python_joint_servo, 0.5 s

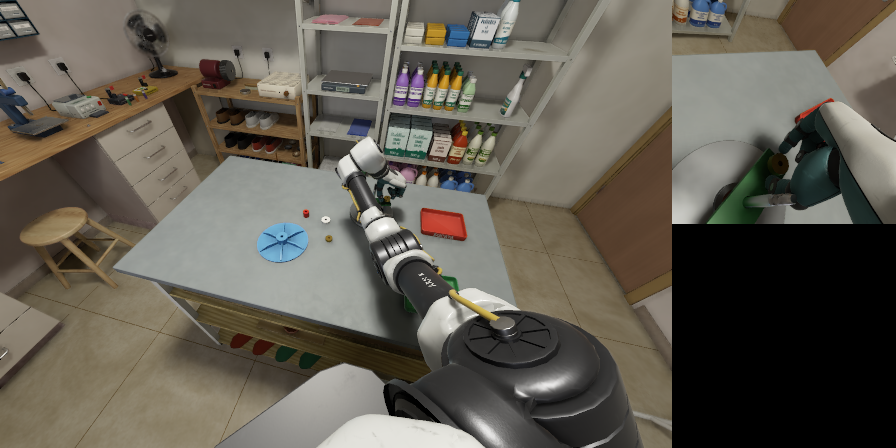R joints 46 24 55 -20 -99 84, 511 -555 921, 0 0 -100, -25 -97 0, 16, tips 15 25 125, 15 69 126, 6 43 74, -10 40 66, -22 39 59. Torso joints 358. Base. Head -33 45. Camera 75 -49 1460, 57 -38 -73, -54 -84 1
arm.servo_j([0.796, 0.425, 0.954, -0.355, -1.721, 1.461])
arm.gripper.move(0.016)
arm.move_thumb(0.015, 0.025, 0.125)
arm.move_index(0.015, 0.069, 0.126)
arm.move_middle(0.006, 0.043, 0.074)
arm.move_ring(-0.010, 0.040, 0.066)
arm.move_little(-0.022, 0.039, 0.059)
torso.move(0.358)
base.move(0.000, 0.000, 0.000)
head.move(-0.576, 0.784)

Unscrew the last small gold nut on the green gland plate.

arm.servo_j([0.650, 0.487, 1.191, -0.211, -1.633, 1.195])
arm.gripper.move(0.000)
arm.move_thumb(0.015, 0.032, 0.125)
arm.move_index(0.016, 0.058, 0.126)
arm.move_middle(0.006, 0.043, 0.075)
arm.move_little(-0.021, 0.039, 0.059)
